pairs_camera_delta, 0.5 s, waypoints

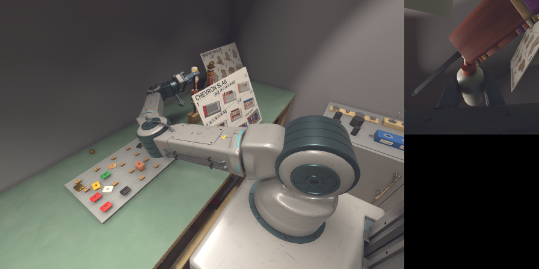R -30 -291 894, 78 -51 35, -26 25 93, 31. Base. Camera 562, 1 -78 -62

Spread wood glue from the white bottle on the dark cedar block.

position x=-14 y=-35 z=+7 grip=-4 | base forward=+0 left=+0 turn_left=+0.1
